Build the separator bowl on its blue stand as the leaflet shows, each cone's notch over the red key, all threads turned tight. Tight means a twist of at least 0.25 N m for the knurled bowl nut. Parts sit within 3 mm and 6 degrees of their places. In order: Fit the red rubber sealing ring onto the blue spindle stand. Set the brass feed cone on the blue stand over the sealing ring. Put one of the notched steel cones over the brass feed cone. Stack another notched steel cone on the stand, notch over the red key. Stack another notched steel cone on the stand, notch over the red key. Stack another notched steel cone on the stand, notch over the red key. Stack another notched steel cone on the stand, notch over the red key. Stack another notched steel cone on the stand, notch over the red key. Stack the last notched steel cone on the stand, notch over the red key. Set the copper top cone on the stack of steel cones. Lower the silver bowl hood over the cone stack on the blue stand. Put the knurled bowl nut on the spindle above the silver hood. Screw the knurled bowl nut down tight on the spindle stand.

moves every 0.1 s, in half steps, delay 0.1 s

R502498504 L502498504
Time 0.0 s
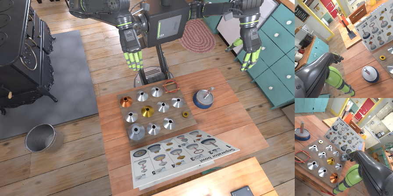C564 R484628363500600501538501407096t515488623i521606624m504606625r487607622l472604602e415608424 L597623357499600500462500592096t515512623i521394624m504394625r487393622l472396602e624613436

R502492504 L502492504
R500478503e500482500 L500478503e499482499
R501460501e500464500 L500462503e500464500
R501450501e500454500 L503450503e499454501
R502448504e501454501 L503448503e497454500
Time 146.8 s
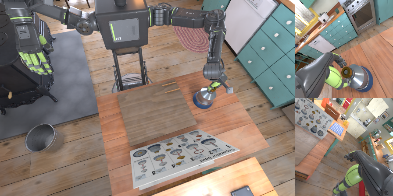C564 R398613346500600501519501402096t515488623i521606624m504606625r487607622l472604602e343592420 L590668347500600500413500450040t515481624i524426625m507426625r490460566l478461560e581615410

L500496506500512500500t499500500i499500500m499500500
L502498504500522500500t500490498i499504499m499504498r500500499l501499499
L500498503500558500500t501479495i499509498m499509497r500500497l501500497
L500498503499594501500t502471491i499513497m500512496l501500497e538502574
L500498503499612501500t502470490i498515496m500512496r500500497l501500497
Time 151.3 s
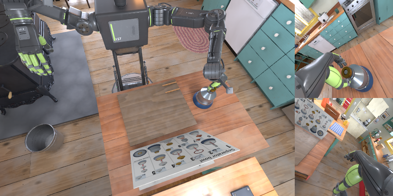C564 R398613345500600501519501402096t515488623i521606624m504606625r487607622l472604602e343592420 L590668347500600500413500450042t515482625i524425625m506425625r490460566l479461559e581614410

hold
L500498500500506500500t500494499i500505500m500504500
L500498500500510500500t500494499
L501498501500512500500t500495500i500504500m500504500
L500498503500518500500t501500500i499500500m500499500e505492513
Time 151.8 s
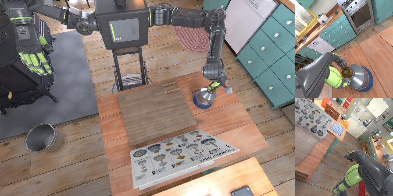C564 R398613346500600501519501402096t515488623i521606624m504606625r487607622l472604602e343592419 L590668347500600500412500453036t515480624i524429625m506428625r490460566l479461559e581614411

L500498503500554500500t501491498i499503499m500503499r500500499l500500499
L500500503500594500500t501479495i499509498m500508498r500500497l500500497
L499500504499610501500t502469490i498515496m500514495e544512591
L497500503499614501500i498516496r500500497l500500497
L497500500499614501500t502471490i498518495m500513495r500500497
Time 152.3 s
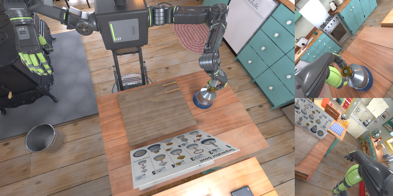C564 R398613346500600501519501402096t515488623i521606624m504606625r487607622l472604602e343592420 L590668347500600500401500513030t516475624i524430625m506432624r490460563l479461557e588615424

L496498499499614501500t501473491m500513496r500500497l501499498
L494498500497608500500t501475492i499517496m500512496r500500497l501499498
L494498500497598500500t501477493i499515496m500511496r500499497l500499498e510524553
L493498499499592501500t502480495i499512497m500510497l500500498
L493498499499588501500t503483496i498511498m499508498r500499498l500500498
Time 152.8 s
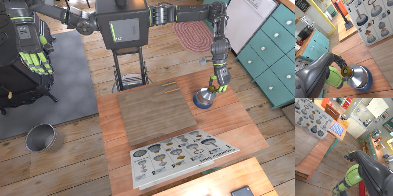C564 R399613346500600501519501402096t515488623i521606624m504606625r487607622l472604602e343592419 L591669347501600501457500590030t514475624i524430625m506431624r490460559l479459553e595624445

L494498500499586501500t504486497i498510498m499507498l500499498
L494498500499586501500t504486497i499509498r499499498
L496498499499584501500t503488497m500506498
L497496500500588500500i499509498r500499499e494512451
L497496500500600500500t503487497r500498499
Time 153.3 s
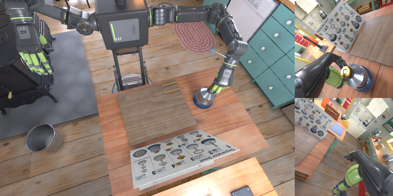C564 R399613346500600501519501402096t515488623i521606624m504606625r487607622l472604602e343592419 L591669346501600501536499593031t515476624i524430625m505432625r490458556l478458551e595626443

L497498500499598501500t502484496i499509498
L497496500497562500500t502482496i499511498m500507498
L496496502t501481495i499511497
hold
Lt501482495i499510497m500505498
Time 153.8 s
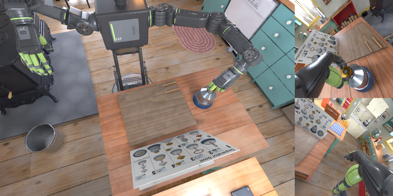C564 R399613346500600501519501402096t515488623i521606624m504606625r487607622l472604602e343592419 L590669346500600500585500553030t516477624i523431625m505433624r490457556l478458551e591627427

Lt501488498i499507499m500504499
L499496501500494500500t501497500i500502500m500501500
L499496501500480500500t500501500i500499500m500499500
L497498503500446500500t500503500i500497500m500497500
L497498503500414500500t501504500i500495500m500495500
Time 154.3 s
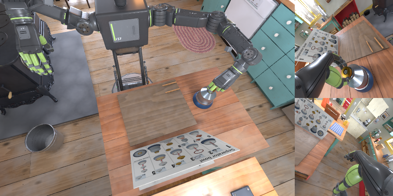C564 R398613346500600501519501402096t515488623i521606624m504606625r487607622l472604602e343592420 L590669346500600500581500558033t515479625i524430626m505432625r490457556l478458551e592627429

L496498504500404500500m500496500
L496496504499410501500t500501500i500497500m500497500r500502502l500501502
L497498503499412501500m500498500r500501504l500501503
L497498500499414501500m501498500r500502507l501503504
L497498500500414500500l501501505
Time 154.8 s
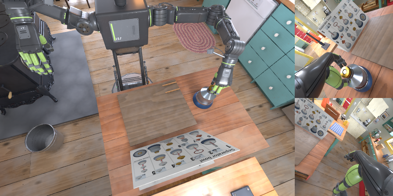C564 R398613346500600501519501402096t515488623i521606624m504606625r487607622l472604602e343592419 L590669347500600501513499599042t515482625i524425626m505426625r490458558l478459553e595629445

L499500501501412501500r500500504
L501498501500406500500r500500502l500500503e495482465
L501498501500402500500r500500502
L501496501500394500500l500500502
L501498501503386500500r500501501e476470409
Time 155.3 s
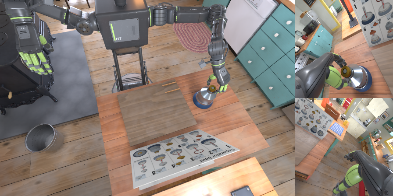C564 R398613346500600501519501402096t515488623i521606624m504606625r487607622l472604602e343592419 L590669347500600500433500574042t515482624i524425626m506425625r490459564l479461558e594626440

L501498501503382500500r500501501
L501498501503384500500
L500500503504384501500e450468404
L500500503504392501500e445456416
L500494503501436499500
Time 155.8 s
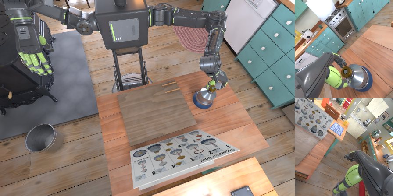C564 R398613346500600501519501402096t515488623i521606624m504606625r487607622l472604602e343592419 L590669347499600500403499477042t515482624i524425626m506425625r490460566l478461560e585619416

L499496504501480499500e487488485
L500498506500496500500
hold
hold
hold
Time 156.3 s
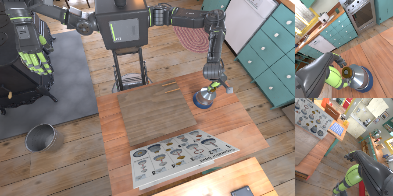C564 R398613346500600501519501402096t515488623i521606624m504606625r487607622l472604602e343592420 L590668347500600500414500450042t515482624i524425626m506425625r490460566l478461560e581615410

hold
hold
hold
L500498503t500498500i500502500m500501500
L499498501500506500500t500495500i500506500m500504500
L499498501500510500500t500495500
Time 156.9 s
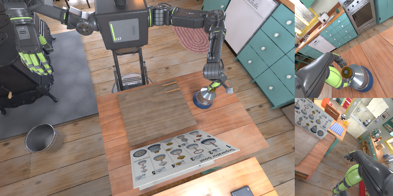C564 R398613346500600501519501402096t515488623i521606624m504606625r487607622l472604602e343592420 L590669347500600500413500450042t515482625i524425626m506425625r490460566l478461560e581615410

L499498501500510500500t500495500i500505500m500504501
L500498503500518500500t500495499i500503499m500501500
L501500501500556500500t501483496i499509498m500506498r500499498l500500498
L499500501499594501500t502473491i498514496m499511495r500500497l501500497e538502571
L499498504499612501500t501473491i498514496r500500497
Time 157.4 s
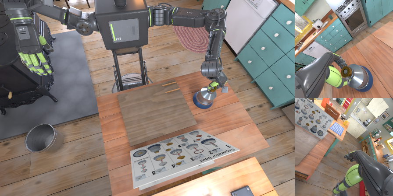C564 R398613345500600501519501402096t515488623i521606624m504606625r487607622l472604602e343592420 L590669347500600500404500471032t516477624i524430625m506430625r490460565l478461559e584615414

L497498503499614501500t501475492i498516496m500512496r500500497l501499497
L496498502499614501500t500477493i498516496m500511497r500500497e534530595
L496498502497614500500t500478494i498515496m500510497r500500497l500500498
L494498500497606500500t500481495i499513497m500509497r500500497l500500498
L494498500497598500500t501484496i499511498m500508498l500500498
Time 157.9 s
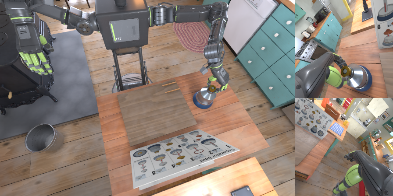C564 R399613346500600501519501402096t515488623i521606624m504606625r487607622l472604602e343592419 L590669347500600501428499569030t515475624i524430625m506430625r490460560l479460555e593621439

L494498500499592501500t501486496m501507498r500499498l500499498
L496498502499588501500t502487497i499509498m501506498r500499498l500499498
L497498500497586500500t502489498i499508498m501505499e500500500
L497496500500584500500t503489498r499499499l500499499
L497496500500584500500
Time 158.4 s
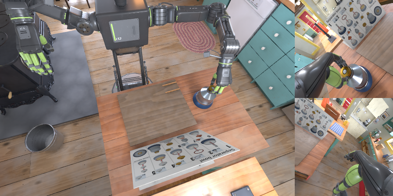C564 R399613346500600501519501402096t515488623i521606624m504606625r487607622l472604602e343592419 L590669347500600500505500600031t514476624i524431626m506430625r490459557l478459552e595626446

L497496500499588499500i499507498r500499499e495514449
L497496500499598499500r500498499
L499496499500598500500
L497496500499564501500t501489498
Lt500488497
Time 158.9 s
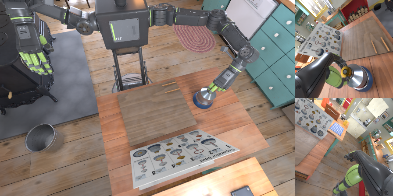C564 R399613346500600501519501402096t515488623i521606624m504606625r487607622l472604602e343592419 L590669346500600501579499561031t516477624i524431625m507431625r490457556l478458551e592627430

Lt500487497m500503499
hold
Lt500490498i499505499m500503499
L497496500499496499500t500497500i500502500m500501500
L497496500499484499500t500501500i500499500m500499500
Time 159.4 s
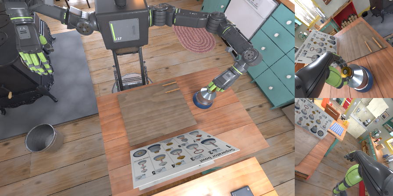C564 R399613346500600501519501402096t515488623i521606624m504606625r487607622l472604602e343592420 L590669346499600500585500553031t516477624i524431625m506431625r490457556l478458551e591628427

L499496501500450500500t500503500i500497500m500497500
L497498503501418501500t501504500i500495500m500495500
L496498504500408500500t501503500
L496496504500410500500
L497496503499414501500t499500500i500498500m500498500r500501502l500500502
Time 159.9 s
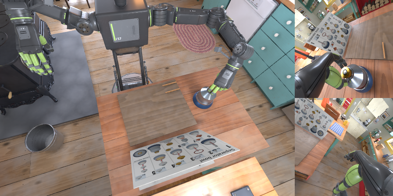C564 R399613346500600501519501402096t515488623i521606624m504606625r487607622l472604602e343592419 L590669346500600501546499589041t516482625i525427626m506426625r490457556l478458551e595629440

L499498501499414501500i499498500r500502506l501502505e501492528
L499500501500414500500i499499500r500502504l501503504
L499498501500412500500r500503504l500502504
L499498501501408501500t500499500r500502504l500500503
L500498500501402501500
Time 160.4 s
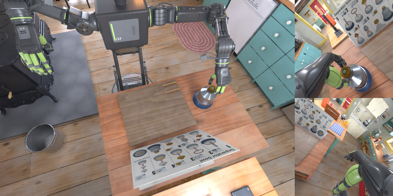C564 R398613346500600501519501402096t515488623i521606624m504606625r487607622l472604602e343592419 L590669347500600500468500595043t515482625i524425626m507425625r490460561l478461556e595627446

L500498500501394499500l501500502
L501500501501388499500r500499501e477468413
L503498500503384500500r500499501
L501496501503382500500r500499501l500500501
L500502503503384500500e453476404
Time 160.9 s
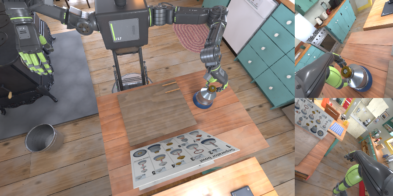C564 R398613346500600501519501402096t515488623i521606624m504606625r487607622l472604602e343592419 L590669347500600499403500524042t515482625i524425626m506425625r490460565l479461559e590621427

L499500504503388500500r500500501e445462413
L499496504503426500500
hold
hold
L502498504500500500500
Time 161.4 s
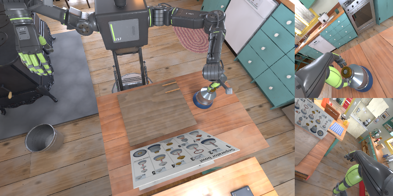C564 R398613345500600501519501402096t515488623i521606624m504606625r487607622l472604602e343592420 L590669347500600500413501450042t515482625i524425626m507425625r490460566l479461560e581616410

hold
Lt500495500i500505500m500505500
L499500501500504500500t500494500
L500498503499510501500t500498500i500506500m500505500
L502498504499512501500t500497499i500501499m500501499
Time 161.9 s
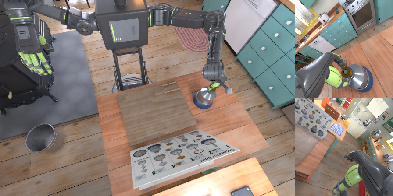C564 R398613346500600501519501402096t515488623i521606624m504606625r487607622l472604602e343592420 L590669347500600500413501451036t515479625i524429626m506428625r490460566l479461560e581616410

L502498504500516500500t500488497i499505498m500504498r500499498l500500498
L500498503500550500500t500482496i499506499m500505498r500500497l501500497e518492533
L500498503500590500500t500479494i499508498m499507498r500500497
L500498503499610501500t501476493i499510497m499509497r500500497l501499497
L499500501499616501500t501475493i499512497m500510497r500500497e540522592
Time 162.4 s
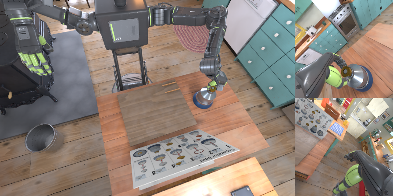C564 R398613345500600501519501402096t515488623i521606624m504606625r487607622l472604602e343592420 L590669347500600500401500489031t516477624i523430625m506431624r490460563l479461557e586615419

L499500501497618500500t501474492i499514497m500512496r500500497l500500498
L496498502497614500500t501473491r500500497l500500498
L494498500497606500500t501475492i498513497l500500498
L496498499497600500500t501478493i498512497m500511496r500499497l500499498
L496498499499594499500t502480494i498511497m500510497l500499498
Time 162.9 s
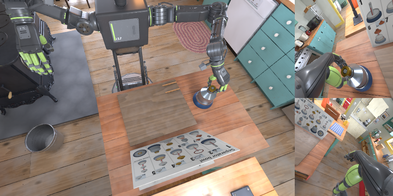C564 R399613346500600501519501402096t515488623i521606624m504606625r487607622l472604602e343592419 L591669347500600500440500580030t515475624i524430625m506430624r490460559l479460553e594623442

L494498500499588499500t502482495i499510497m500509497e502506518
L496498499499586501500t502484496i499508498m500508498r499499499l500499499
L497498500499584501500
L497496500499584499500r500499499
L499496499499588499500t502482495m500508497r500498499e494506451
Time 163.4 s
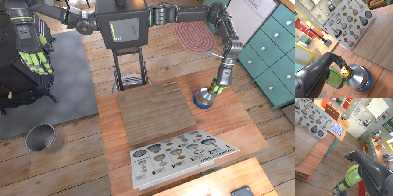C564 R399613346500600501519501402096t515488623i521606624m504606625r487607622l472604602e343592419 L591669347500600500519500598031t514476624i523431625m506430625r490458557l478458551e595626445

L499496499500596500500
L499496499500600500500t501480495i499509498
L496496499497568500500t501479494i499510498m500509497
L496496499497526500500t501478494
hold
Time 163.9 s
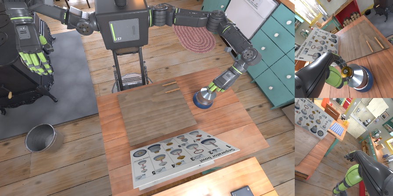C564 R399613346500600501519501402096t515488623i521606624m504606625r487607622l472604602e343592419 L590670346499600500583501555031t516477624i524431625m506431624r490457556l478458551e592627428

Lt500479494m500508497
L497496500t500483496i499507498m500506498
L497496500501496499500t500493499i500503499m500502499
L497496500501486499500t500501500i500499500m500499500
L497496500501452499500t500503500i500497500m500497500
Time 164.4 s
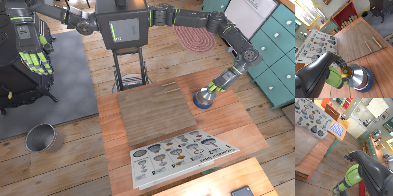C564 R399613346500600501519501402096t515488623i521606624m504606625r487607622l472604602e343592419 L590670346500600500584500554031t516477624i524431625m506431624r490457556l478458551e591627427

L497498503500418500500t500503499i500495500m500495500
L497498506500406500500t501502500m500497500
L497496506499408501500t501501500
L497496503497412500500m500499500r500502502l500501502
L496498502500412500500t499500500i500499500m500498501r500501504
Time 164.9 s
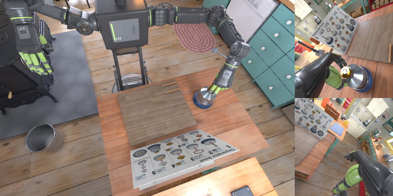C564 R398613346500600501519501402096t515488623i521606624m504606625r487607622l472604602e343592420 L590670346500600501532499595041t516482624i524426625m506427624r490457556l478458551e595628443

L496498502500412500500r500502507l501502505
L499498501500410500500l500501504
L500498500500408500500m501499500r500500503l500500503e495478470
L500498500500426500500r500500502l500500502
L501496501500462500500r500500502
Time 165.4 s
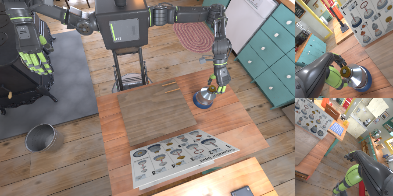C564 R398613346500600501519501402096t515488623i521606624m504606625r487607622l472604602e343592419 L590670347500600500452500588042t515482624i524425625m506425625r490459563l478460557e595627444

Ll500500501
Lr500500502l500500501
Lr500501501
L500498500500502500500t500495500i500504500m500505500l501501501
L504496498500508500500l501501501
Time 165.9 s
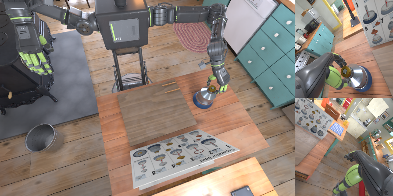C564 R398613346500600501519501402096t515488623i521606624m504606625r487607622l472604602e343592419 L590669347500600500438500578042t515482624i524425625m507424625r490459566l478460559e594625441

L506496500500510500500i500504500m500505500
L503496500500512500500t500501500i500504500m500504500
L500498500500530500500t500493499i499502500m500502499
L499498501500562500500t501480495i499507498m499507497r500500498l500500498
L497498503499582499500t502469490i498512496m499512495r500500497l501500497
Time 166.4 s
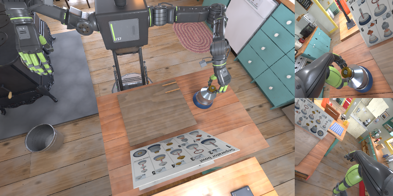C564 R398613346500600501519501402096t515488623i521606624m504606625r487607622l472604602e343592420 L591669346500600500450500586034t516479624i524431625m507431625r490460566l479461559e595626443

L499498501497588500500t501469490i498513496m499513495r500500497
L500498500497586500500i498514496m500515495r500500497l501499497
L500498500499586499500r500500497
L499496499500588500500t500473492i499513497m500513496r500500497l500500498
L500498497500592500500t500477493i499511498m500512496r500500497l500500498
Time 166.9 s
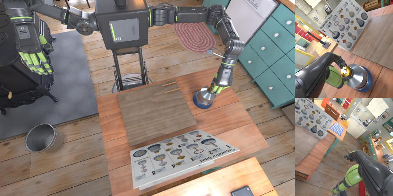C564 R398613346500600501519501402096t515488623i521606624m504606625r487607622l472604602e343592420 L590669347501600500526499597030t517476624i523431625m506431625r490460561l479460555e595629444

L499498499500598500500t499479494i499510498m500510497l500500498
L499498499499588501500t498482495i499507498m500508497r500499498l500499498
L497498497499550501500t498485497i499506499m500507498r500499498
Lt497487497l500499499
Lm499506498r499499499l500499499
